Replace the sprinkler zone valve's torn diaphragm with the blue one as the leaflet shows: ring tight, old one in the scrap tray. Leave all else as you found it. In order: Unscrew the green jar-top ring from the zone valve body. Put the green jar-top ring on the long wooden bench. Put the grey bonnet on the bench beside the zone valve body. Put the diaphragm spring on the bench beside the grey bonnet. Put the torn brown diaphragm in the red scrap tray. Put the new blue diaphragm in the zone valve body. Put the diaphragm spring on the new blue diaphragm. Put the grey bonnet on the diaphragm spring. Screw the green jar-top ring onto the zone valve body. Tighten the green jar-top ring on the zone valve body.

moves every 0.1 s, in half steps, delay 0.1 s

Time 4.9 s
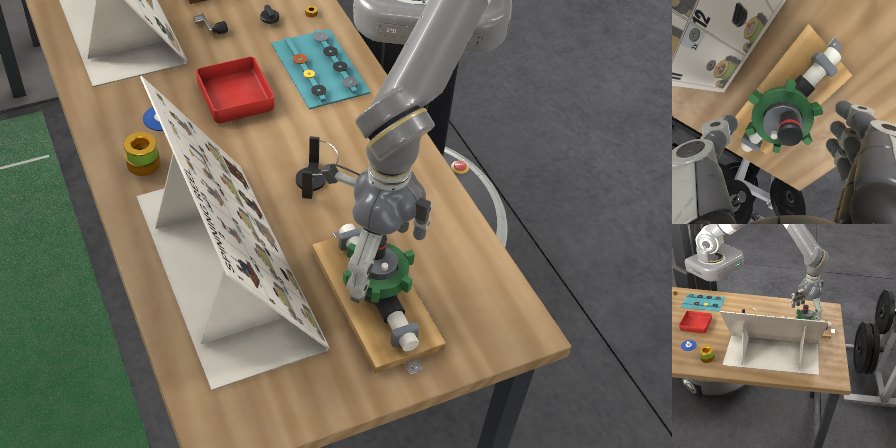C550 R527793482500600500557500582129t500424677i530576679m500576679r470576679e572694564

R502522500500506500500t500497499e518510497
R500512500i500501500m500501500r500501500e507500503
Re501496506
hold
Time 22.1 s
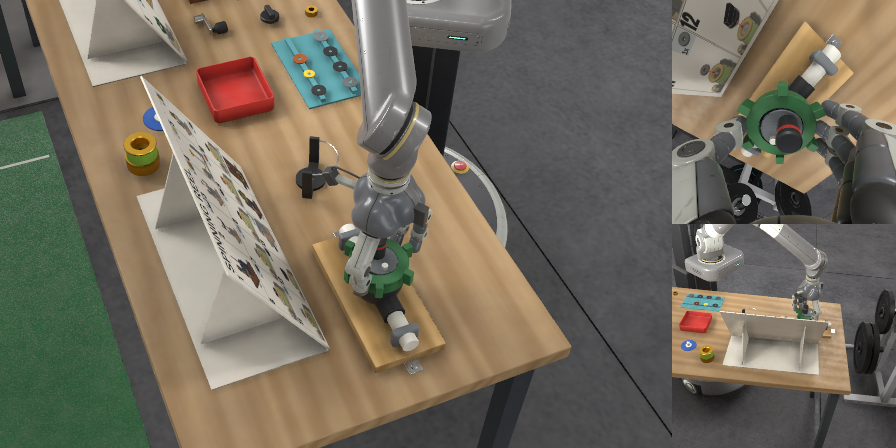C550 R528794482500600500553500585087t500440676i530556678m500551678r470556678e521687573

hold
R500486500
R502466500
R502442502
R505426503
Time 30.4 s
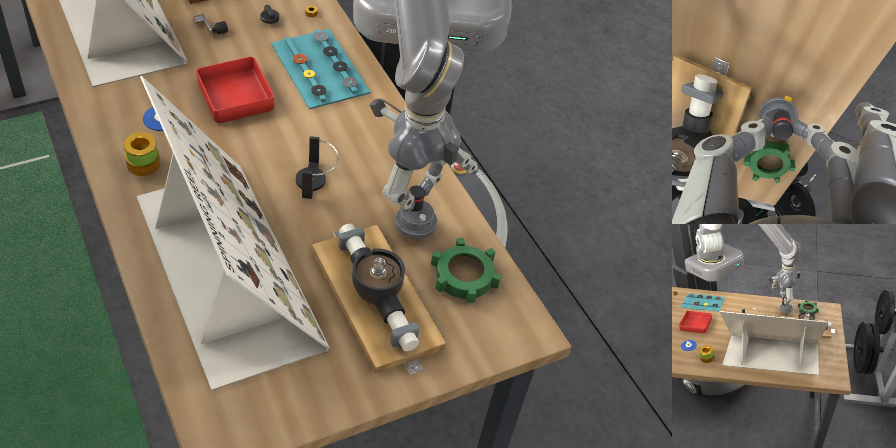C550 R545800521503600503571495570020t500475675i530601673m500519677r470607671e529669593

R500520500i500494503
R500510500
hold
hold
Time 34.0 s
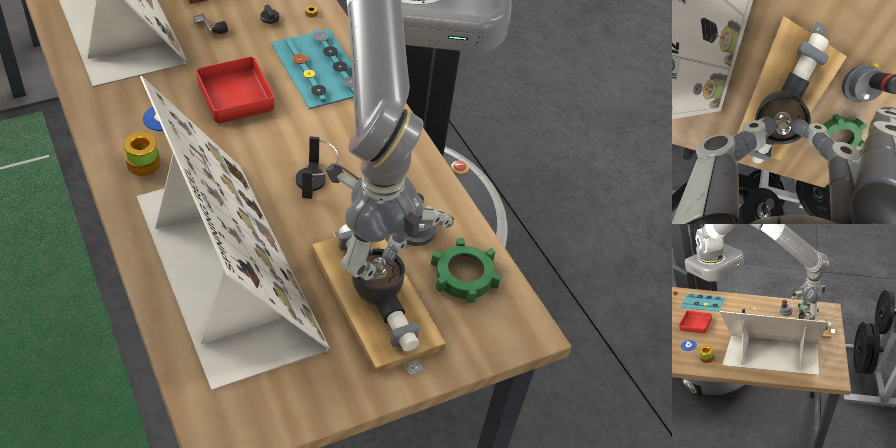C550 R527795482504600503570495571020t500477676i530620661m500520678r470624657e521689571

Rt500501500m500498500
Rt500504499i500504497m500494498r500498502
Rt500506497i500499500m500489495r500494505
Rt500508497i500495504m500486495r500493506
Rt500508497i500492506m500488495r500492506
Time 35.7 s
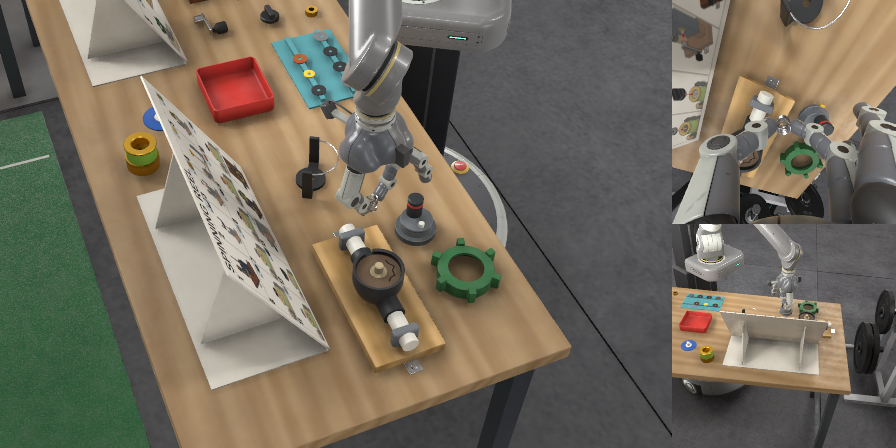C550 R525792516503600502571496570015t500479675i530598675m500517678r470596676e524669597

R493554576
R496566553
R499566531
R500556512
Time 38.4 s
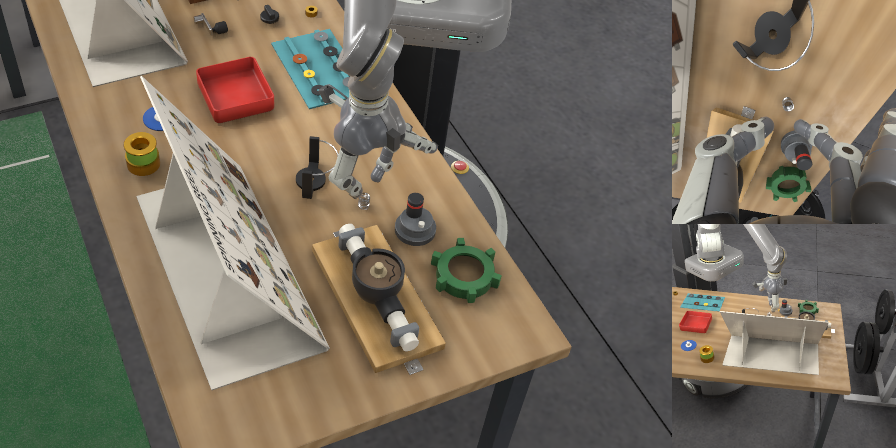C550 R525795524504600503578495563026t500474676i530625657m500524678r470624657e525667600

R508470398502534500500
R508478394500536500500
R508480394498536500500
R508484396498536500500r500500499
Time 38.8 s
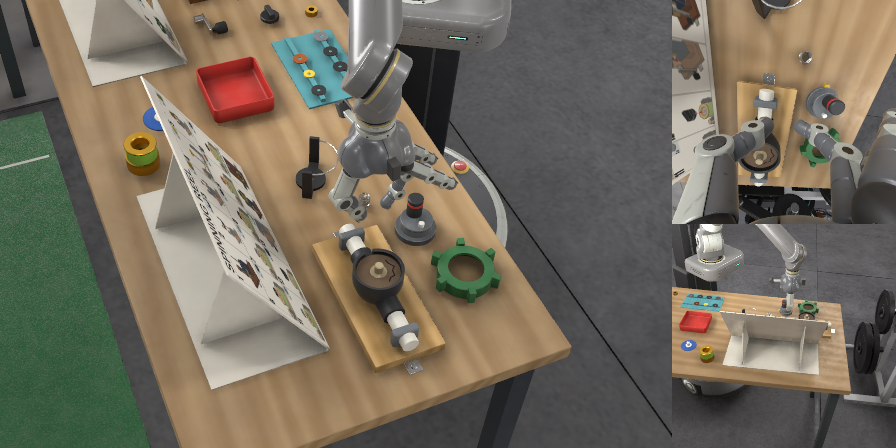C550 R526789501505600502592495540026t500474676i530625657m500524678r470624657e524675586

R508490396498534502500
R507510414500528500500r500501499
R504536449498518500500r500503497
R501546478498508500500r500503497
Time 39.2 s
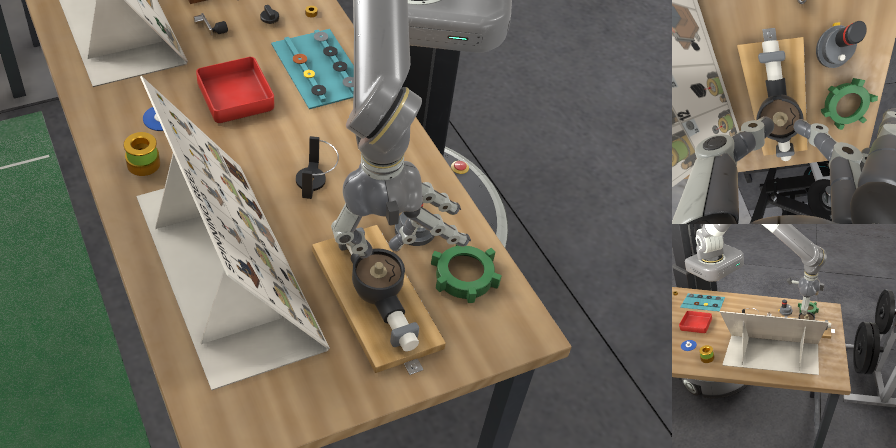C550 R527790483505600502598495519026t500474676i530625657m500524678r470621660e525686573

R499536494r500505496
R498522498r500503497
hold
R500504502498500500500r500504496
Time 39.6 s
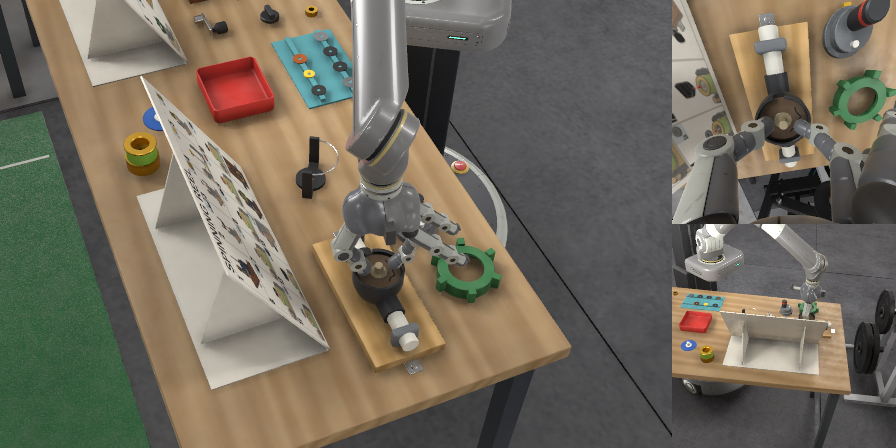C550 R527795482505600501598495518026t500474676i530625657m500524678r470621661e524688571

hold
Rr500505496
Rt500505500m500495500
hold
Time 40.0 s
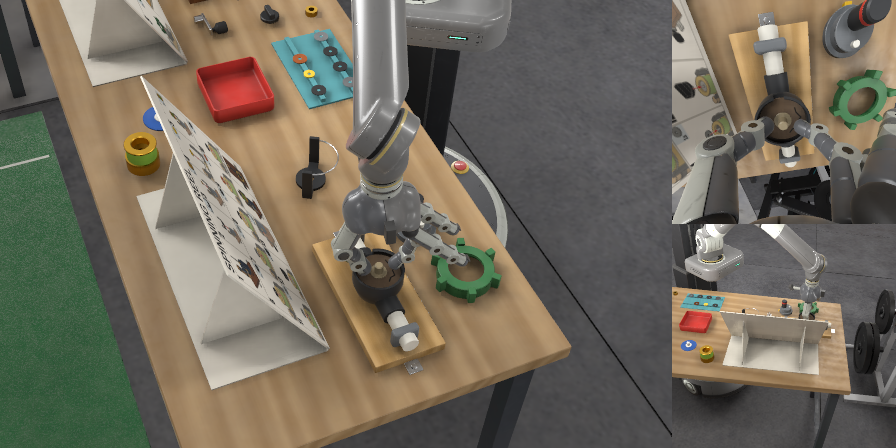C550 R527795482505600501598495518025t500475676i530625657m500523678r470624658e524687571

Rt500505500m500495500
Rt500505500m500495500
Rt500505500m500495500
Rt500505500m500495500
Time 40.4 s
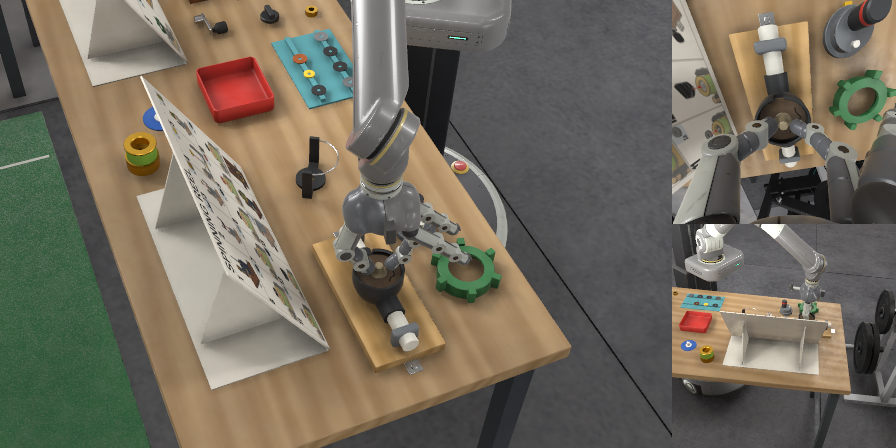C550 R527795482505600501598495518013t500481676i530625657m500517678r470625657e524687571

Rt500501499m500498499
Rt500504498i500498502m500493497r500498502
Rt500508496i500494505m500486494r500494505
Rt500511496i500492506m500483493r500493506
R500494500i500492506r500493506
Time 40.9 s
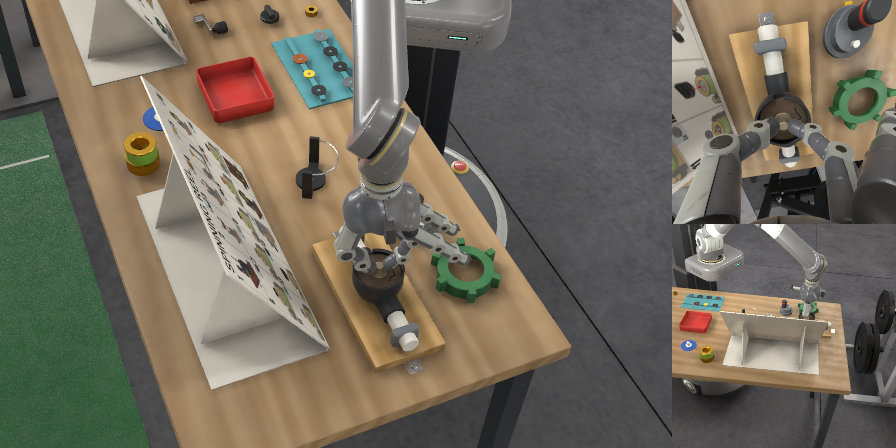C550 R527795482505600501598495518009t500482675i530621660m500514678r470621660e524687571

R500478500t500511496i500492506r500492506
R494464513500502500500i500492505r500492506
R483458535500508500500i500492505r500492506
R469466559500516500500i500492505m500484493r500492505
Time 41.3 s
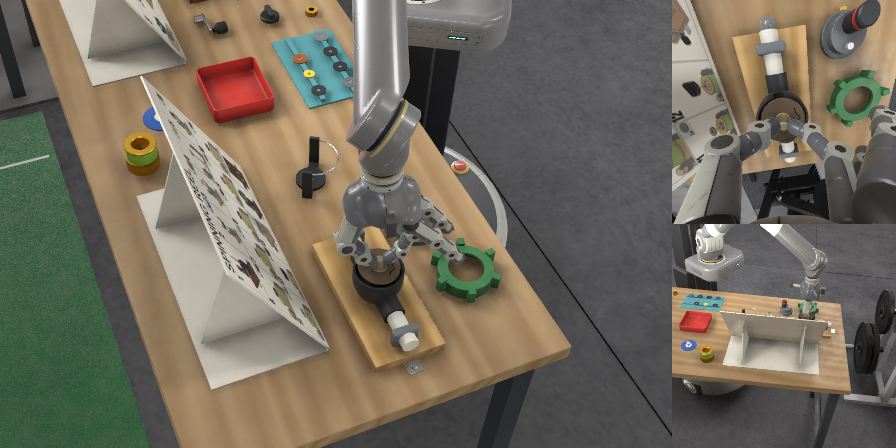C550 R526790484505600501598495517007t500483675i530611668m500514677r470612667e525683576

R456486580500520500500i500492505
R450502593502522500500i500492505r500497502
R450508597502524500500i500491504r500495502
R452510596502524500500
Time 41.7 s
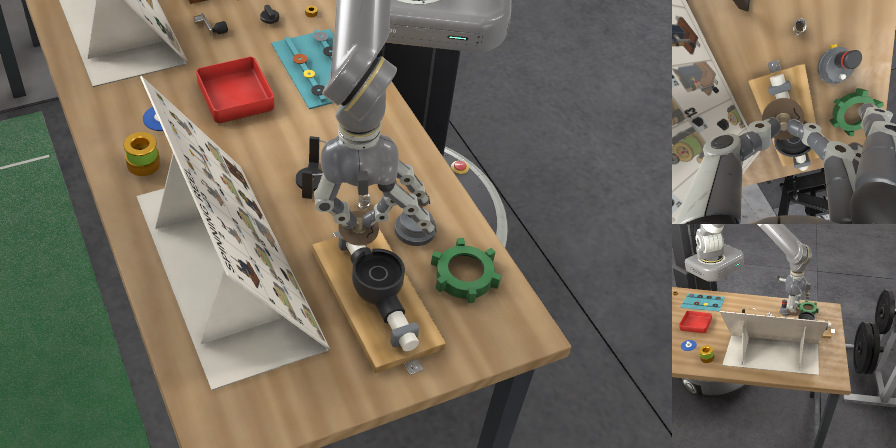C550 R517787502505600500600495501007t500484675i530602673m500514677r470606671e524672591

R452510596502524500500i500494502r500497502
R450510595500524500500r500495503
R448510595500524500500
R450508597502524500500r500498501
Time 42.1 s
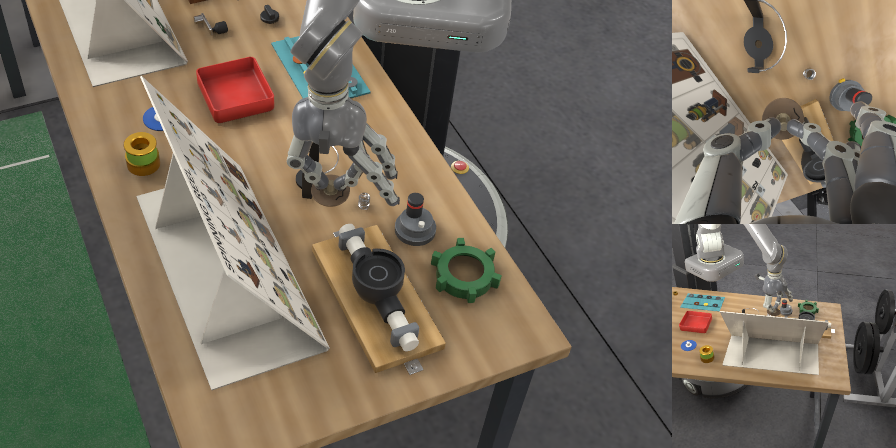C550 R506788524505600498598495482007t500484675i530595676m500514677r470600675e526665605

R450510597502524500500
R450510595502522500500r500500499
R450510595502522500500
R450510595502524500500
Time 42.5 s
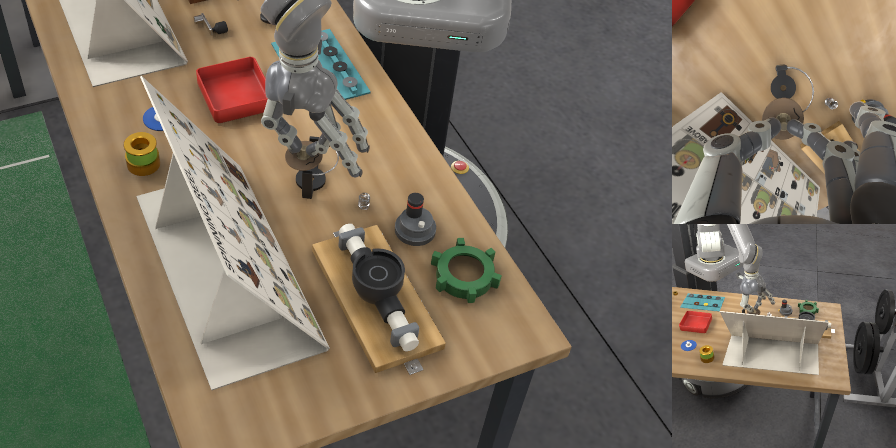C550 R495790545505600498593495465007t500484675i530594676m500514677r470598675e529661616

R450510595502524500500r500497501
R450510597502524500500
R450510595500524500500
R450510595500524502500
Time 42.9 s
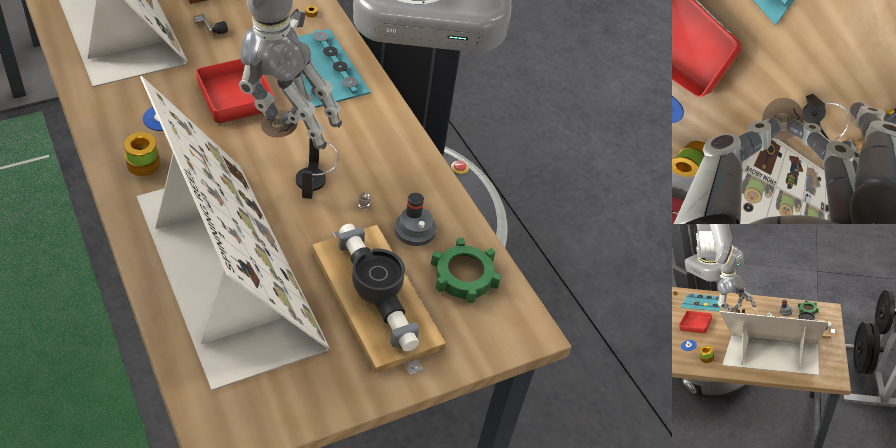C550 R484792567505600497585494448007t500484675i530594676m500514677r470596676e531659623

R450508595502524502500
R450510595502524500500
R452512592502522500500
R458518581502520500500
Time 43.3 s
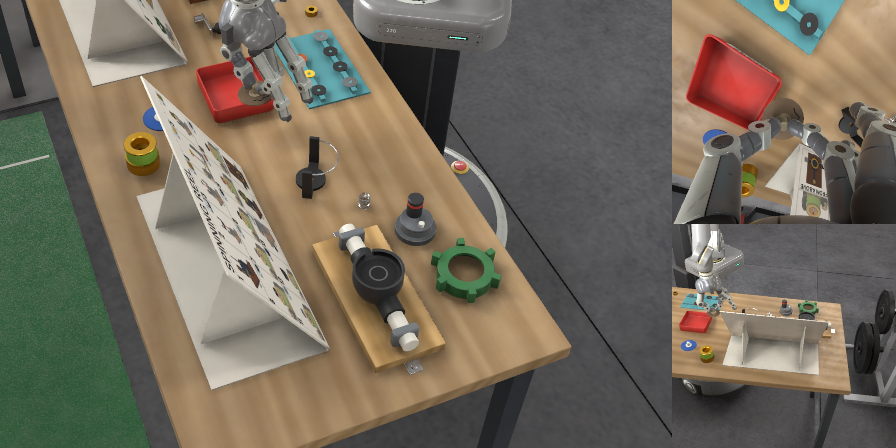C550 R473794588504600496574494433007t500484675i530594676m500514677r470595676e531658628

R467526564502516502500
R476528542502510502500
R489526522
R497520509500502502500
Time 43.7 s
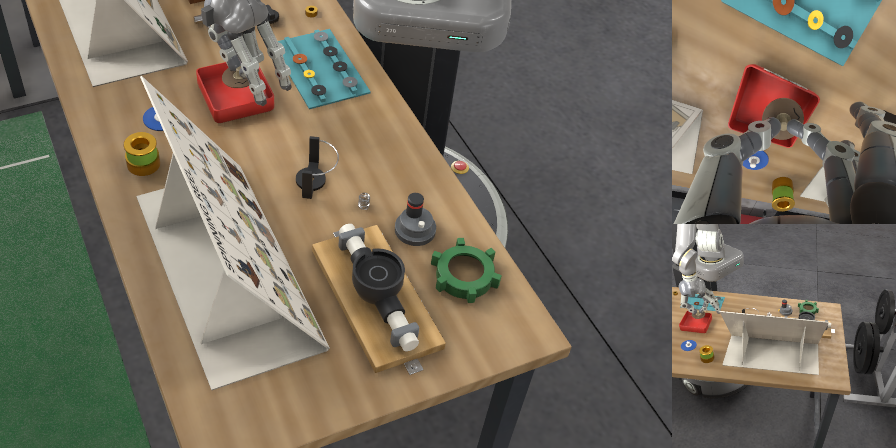C550 R466798601504600496567495426007t500484675i530594676m500514677r470595676e526659628

R500510502
hold
hold
hold
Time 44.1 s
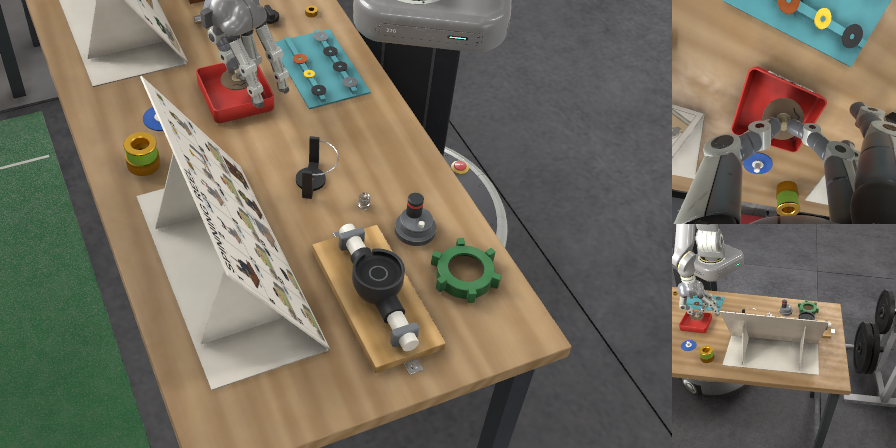C550 R466800601503600496567495426007t500484675i530594676m500514677r470595676e526659628

hold
R494514499
R490524498
R491532497
R498536498
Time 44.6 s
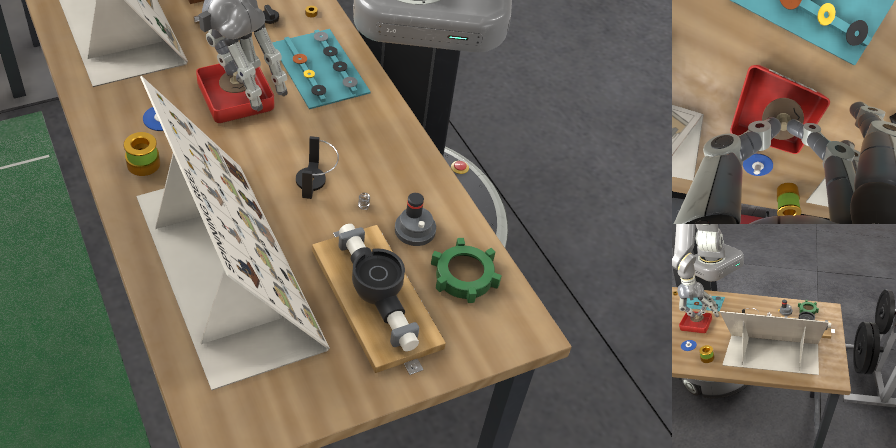C550 R465803601503600496567495426007t500484675i530594676m500514677r470595676e521661626

R500534500500500500500
R500528500
R500520500
R500514500
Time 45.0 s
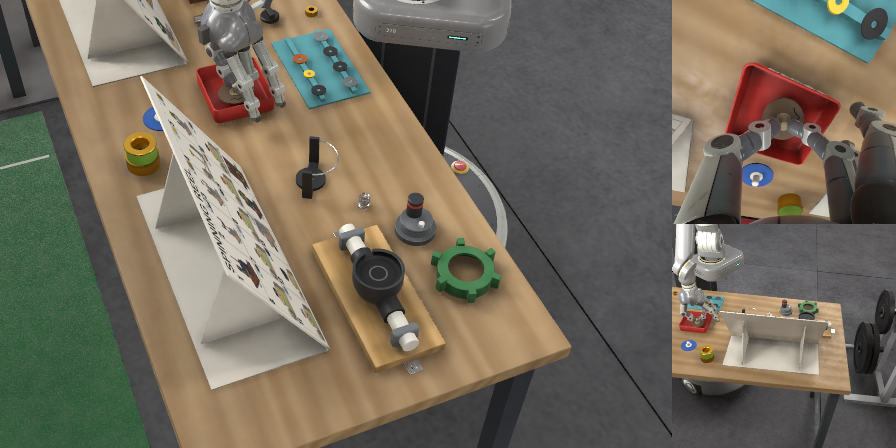C550 R465810601503600496566495425007t500484675i530594676m500514677r470595676e516663624

R500510500
hold
R502502500
hold
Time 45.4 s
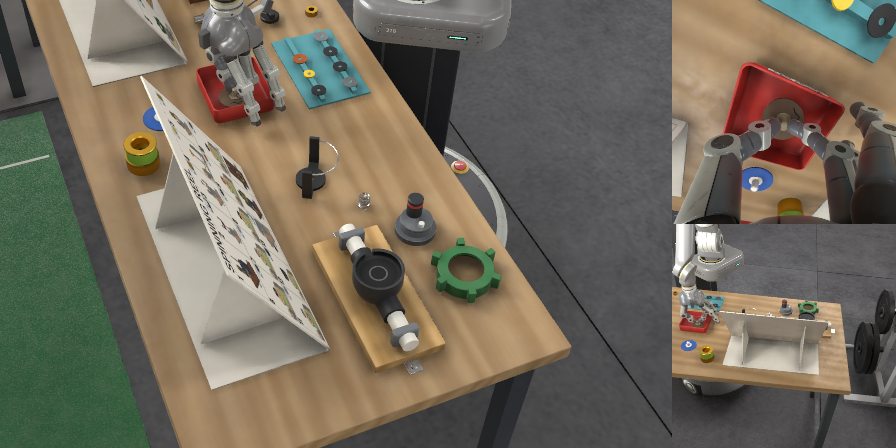C550 R465811601503600496567495425007t500484675i530594676m500514677r470595676e516663624

hold
hold
Rt500505498m500492497
Rt500501500m500499500
Rt500498500m500501500
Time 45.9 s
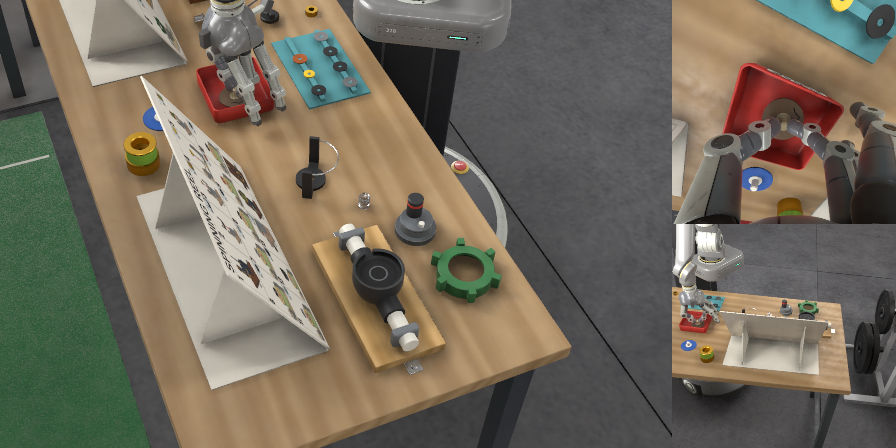C550 R465811601503600496567495426007t500483675i530594676m500514677r470595676e516663624

Rt500497500m500502500
Rt500496500m500503500
Rt500493500i500509496m500507500r500508496
Ri500519490r500516491
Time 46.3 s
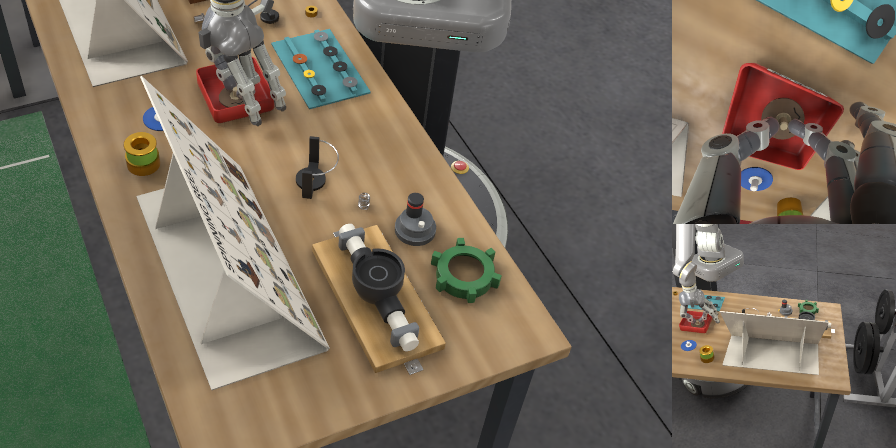C550 R465811601503600496567495426014t500480675i530595676m500517678r470595676e516663624

Rr500517491
Ri500519488r500516490
Ri500513491m500501500r500513490
R500496500i500509492r500511491
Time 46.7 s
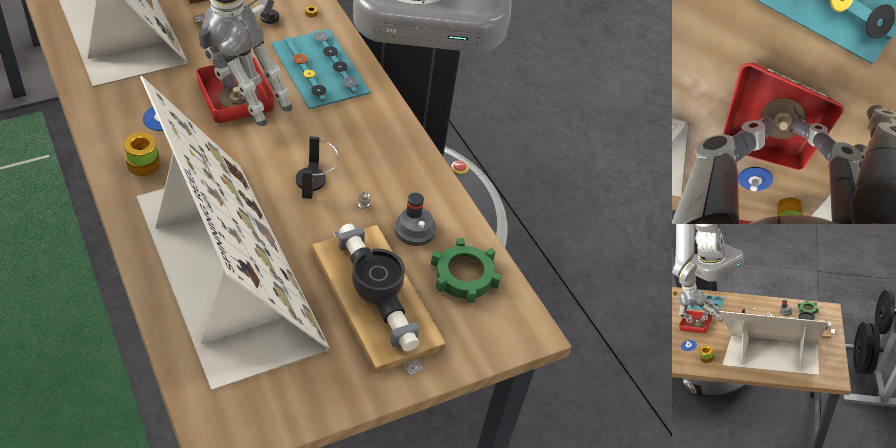C550 R465811601503600496567495426024t500475675i530618663m500523678r470615665e516663624

R500484500i500504496
R498466498i500503497
R493450497
R474454490r500501499
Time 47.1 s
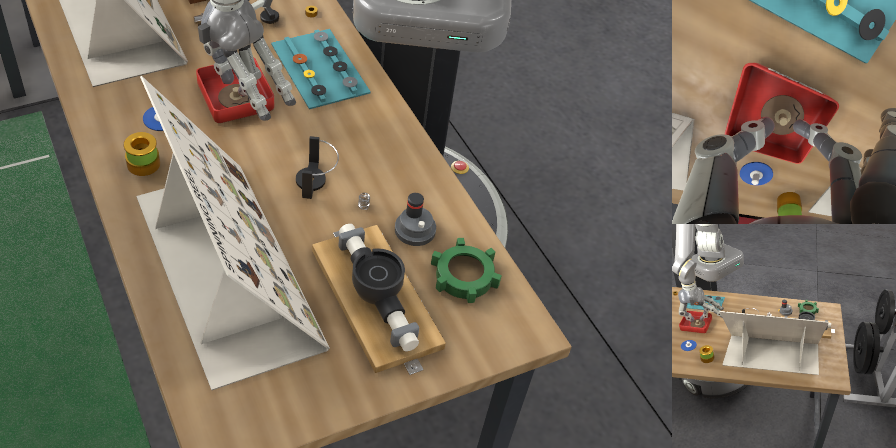C550 R465805601503600496567495426025t500475675i530624658m500523678r470624658e522661626

R441472475500502500500
R418492464
R411504463500502498500
R418510464500502500500
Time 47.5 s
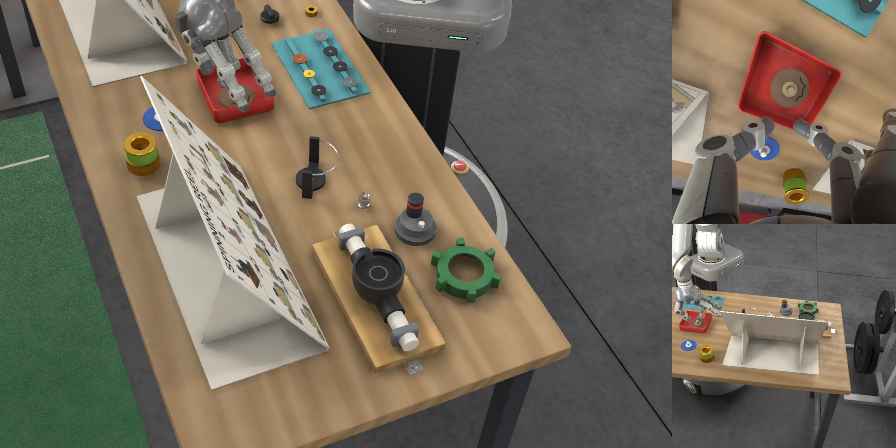C550 R451799595503600496566495425025t500475675i530624657m500523678r470624657e513665623

R422512467500502500500
R433514470
R446518478500502502500
R465518485
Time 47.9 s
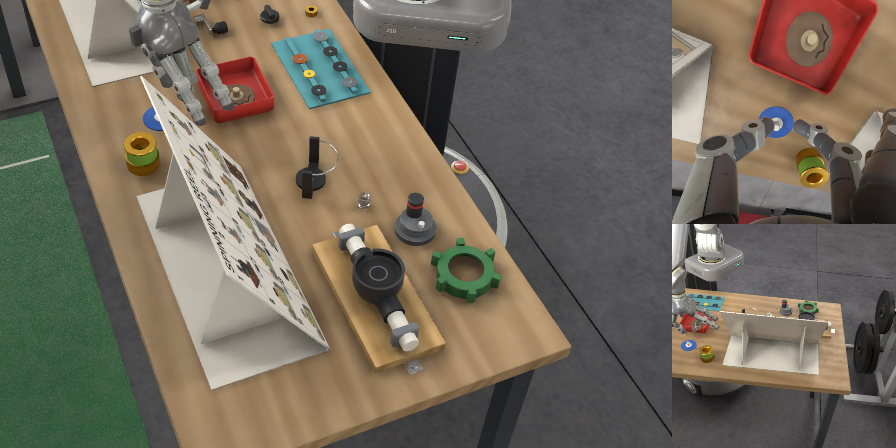C550 R435801588504600496565495424025t500475675i530624657m500523678r470624657e501672618

R482518491
R491514495
hold
hold
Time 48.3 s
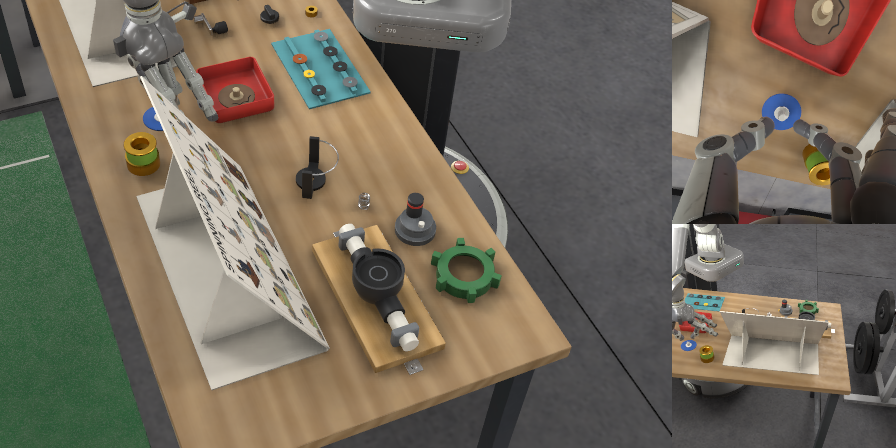C550 R430804586503600497564495424025t500475675i530624657m500523678r470624657e498674616

hold
hold
hold
R500512500
R500524500
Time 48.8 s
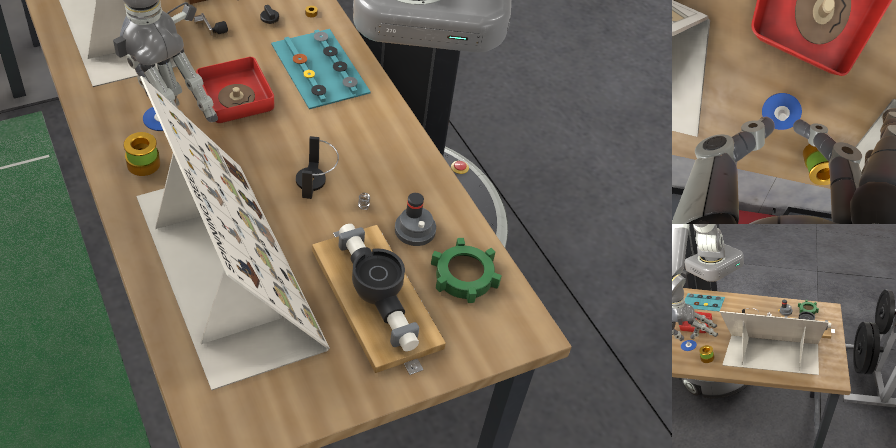C550 R431805586503600496564495424025t500475675i530624657m500523678r470624657e498674616

R500532500
R498530500
R500524500
R500516500
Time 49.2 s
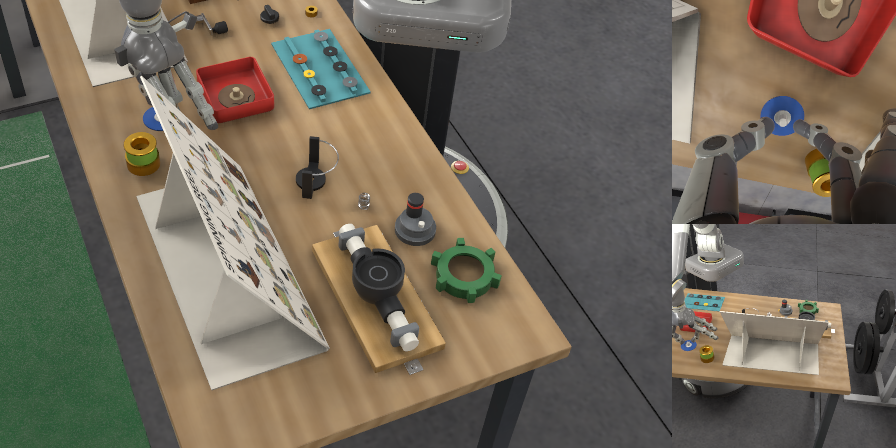C550 R430811587503600497564495424025t500475675i530624657m500523678r470624657e495676615

R500508500
hold
hold
Rt500504500m500495500
hold
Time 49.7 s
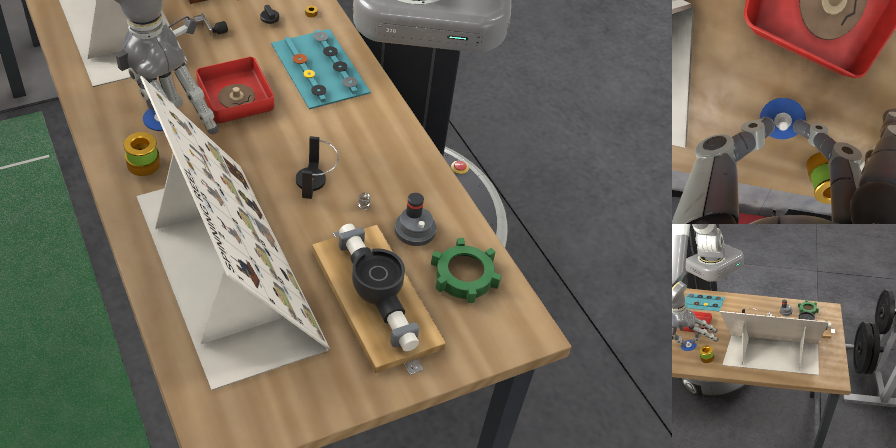C550 R430812586503600496564495424024t500475675i530624657m500522678r470624657e495677615

hold
Rt500504500m500495500
Rt500504500m500495500
Rt500504500m500495500
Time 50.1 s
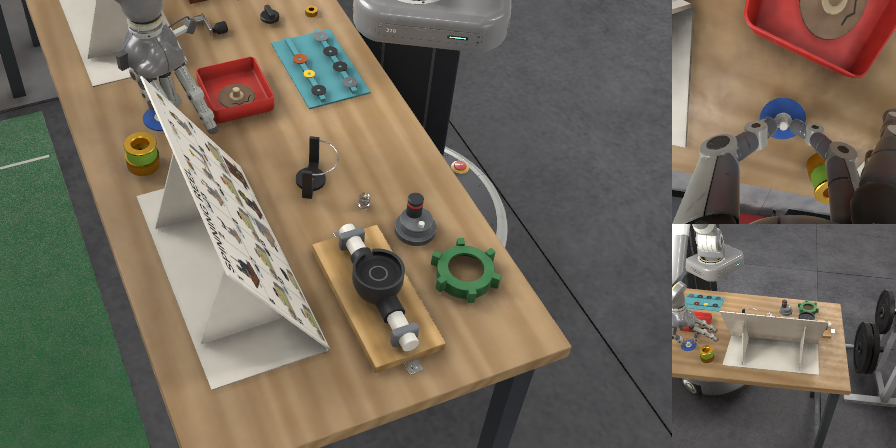C550 R430812586503600496564495424013t500480675i530624657m500516678r470624657e495677615

Rt500504500m500496500
Rt500501500m500496499
Rt500505498i500496504m500490496r500496504
R500504500t500509496i500493506m500484492r500493506
R500496500t500510495m500483492r500493506
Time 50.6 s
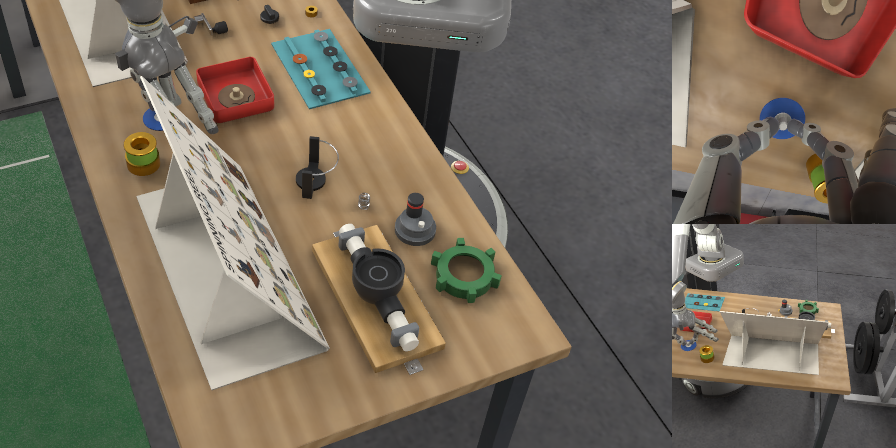C550 R430812586503600497564495424009t500482675i530622660m500514678r470622660e495677615

R500478500t500511496i500492506m500483493r500492506
R507456503i500492506r500492506
R520436509500498500500i500492506r500492506
R543438520500496500500i500492505r500492505
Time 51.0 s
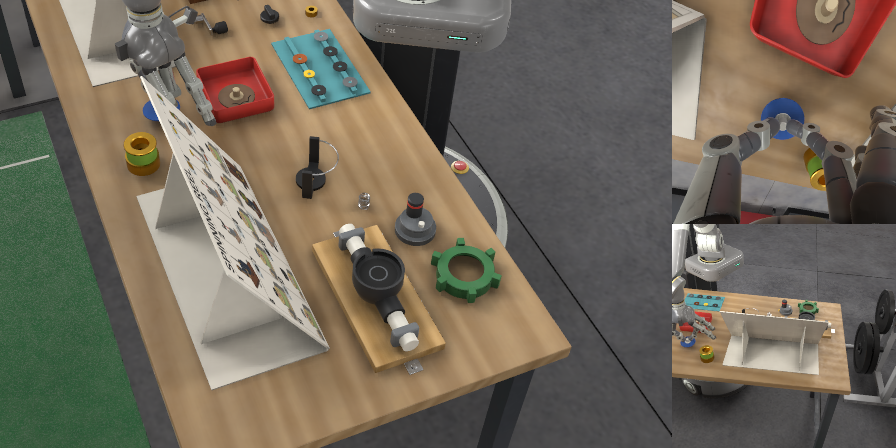C550 R432802587503600496565495424007t500482675i530612667m500513677r470612667e501672618

R573458529500494500500i500492505r500492505
R592478518500490498500i500492505r500492505
R599488489500484498500i500492504r500492505
R593492457502480498500
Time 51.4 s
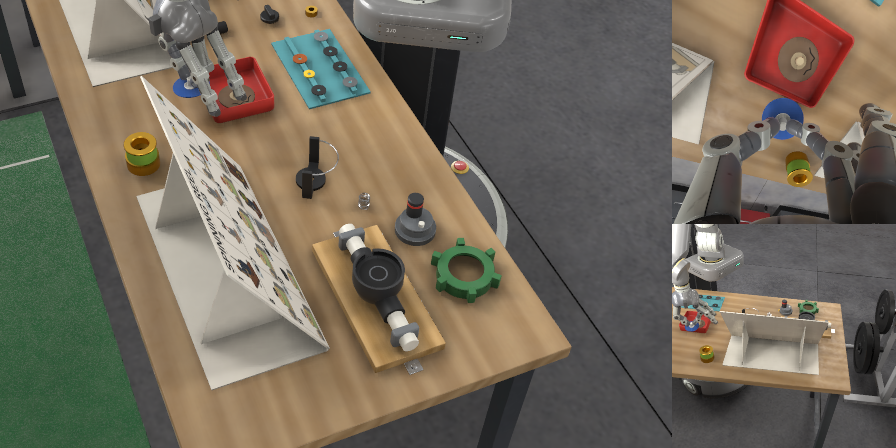C550 R451795590503600496571495430007t500482675i530602673m500513677r470603673e516663623

R583492433502478498500
R571492420500478498500i500495502
R566494413500476498500
R563494409500476500500
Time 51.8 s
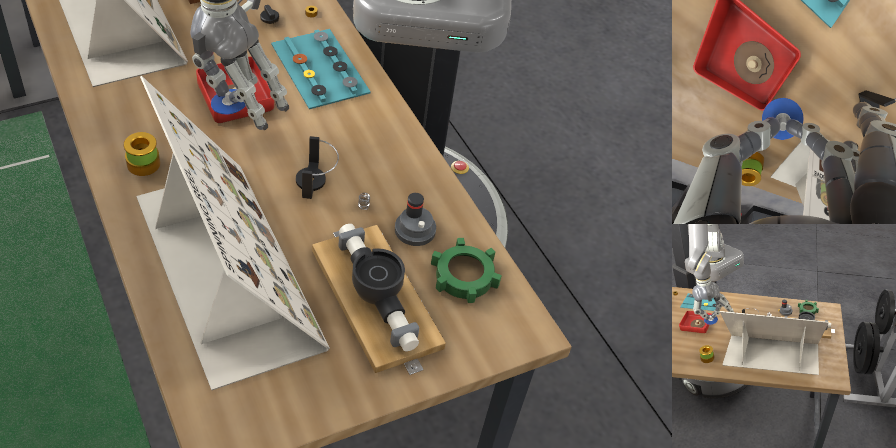C550 R467793573504600497582495443007t500483675i530596676m500513677r470599675e523661621

R561494408500478500500
R559494410500478498500
R559494410500478498500
R559494410498478500500
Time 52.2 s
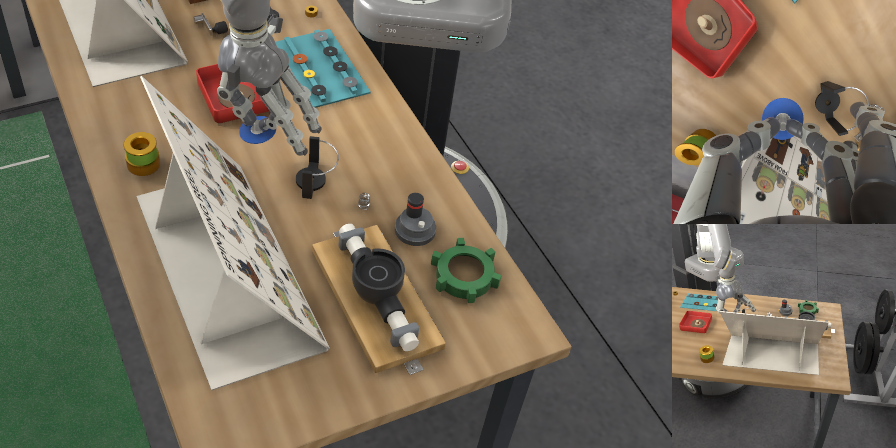C550 R481791553504600498591495458007t500483675i530595676m500513677r470599675e525662614

R561494410498478500500
R561492410500476498500
R561492410500476498500
R561494410498478500500
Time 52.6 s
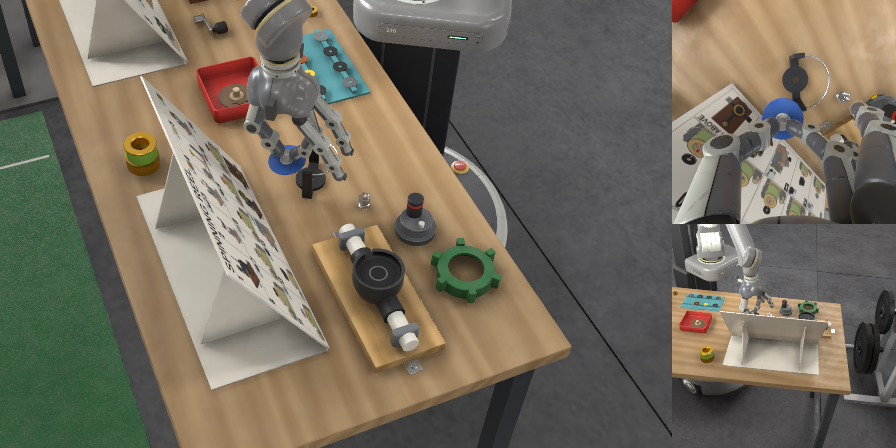C550 R494789532505600499597495475007t500483675i530595676m500513677r470599675e524665606

R561494410498478500500
R561494410500478500500e494520460
R559494410500478500500e496522458
R559494410498478498500
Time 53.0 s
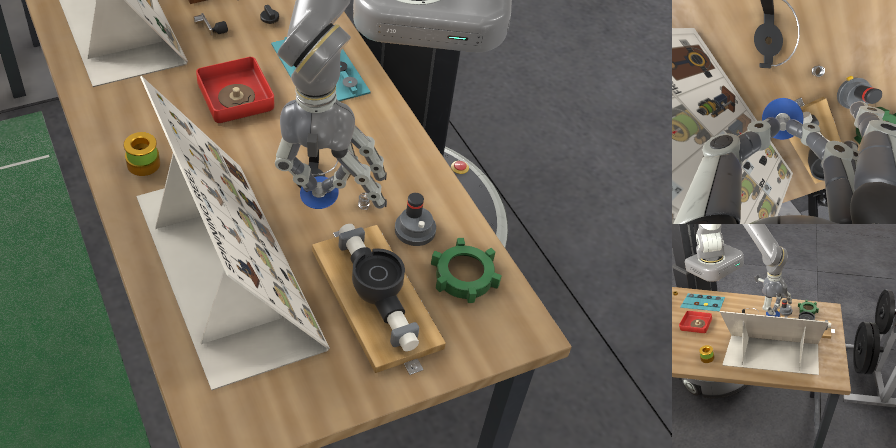C550 R507787512505600500600495492007t500483675i530595676m500512677r470599675e523670595

R561492410498476498500
R559494412498476500500
R558498414498478500500
R553504423498482500500
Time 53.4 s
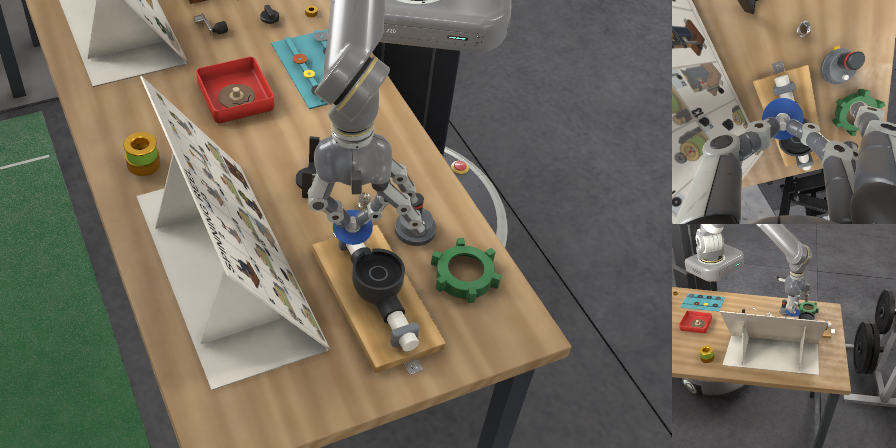C550 R520785492505600501599495510007t500483675i530595676m500512677r470599675e524678581

R543514437498486500500
R528522457498490500500
R515524477498494500500
R505518493
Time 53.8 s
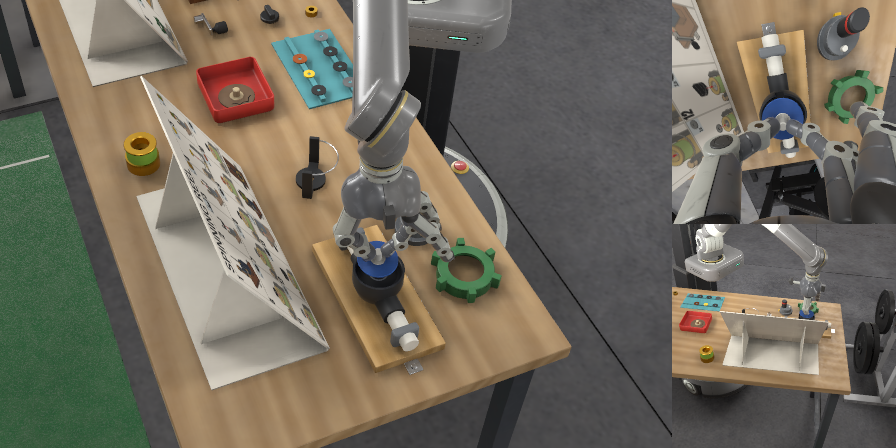C550 R527789482505600501598495518007t500483675i530595676m500512677r470599675e526685573

hold
hold
hold
hold
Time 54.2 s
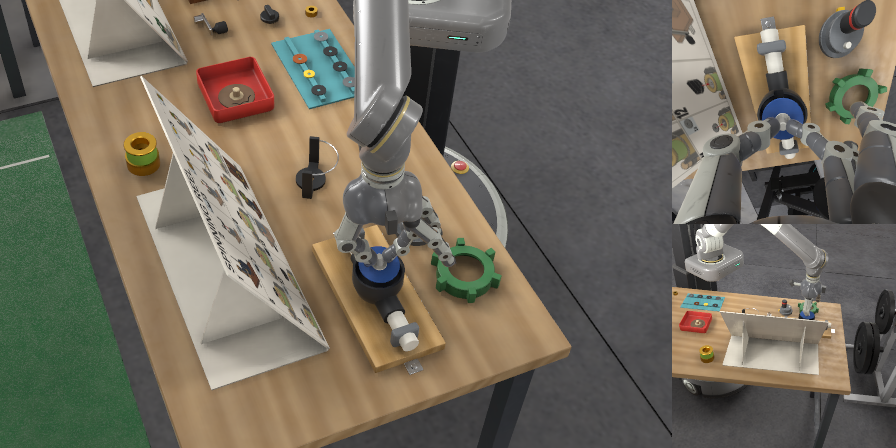C550 R527790482505600501598495518007t500483675i530595676m500512677r470599675e525686573

hold
R500506502487500496500
R499510504475500494500
R498510510471500494500
R500510510473500496500
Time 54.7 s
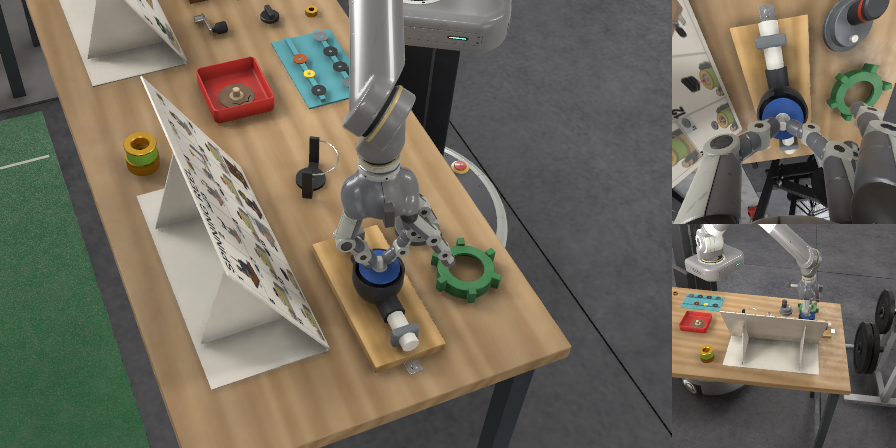C550 R527791482508599486598495519007t500483675i530595676m500512677r470599675e523680580

R499512506481500497500
R499514506490500498500
R497512507
R499506506502500500500
